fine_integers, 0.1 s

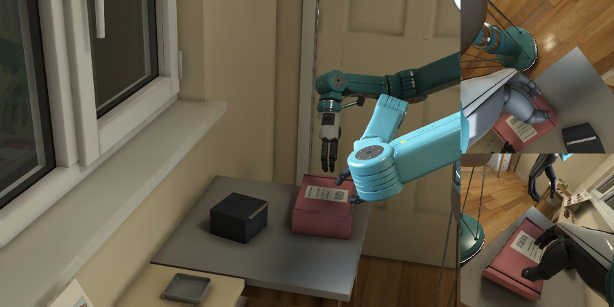R 472 -109 138, -8 0 -100, 1 100 0, 60, tips 15 9 124, 21 84 126, 4 85 126. L 402 120 168, 77 5 -63, 63 7 77, 40, tips 15 -19 124, 21 -74 125, 4 -74 125. Base. Camera 255 1615 890, 26 -88 -39, -96 -28 0
47201,-10855,13785,-125,-30578,42,6038,1525,916,12447,2101,8391,12551,410,8517,12558,40222,12040,16829,16154,17766,8187,3983,1529,-1942,12438,2132,-7417,12497,441,-7432,12498,0,0,0

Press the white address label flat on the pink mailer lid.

49511,-15571,15385,-115,-30555,84,6058,1532,918,12449,2098,8413,12551,408,8476,12574,40218,12046,16807,16153,17771,8186,3997,1539,-1953,12438,2136,-7423,12494,455,-7491,12483,-4,1,0
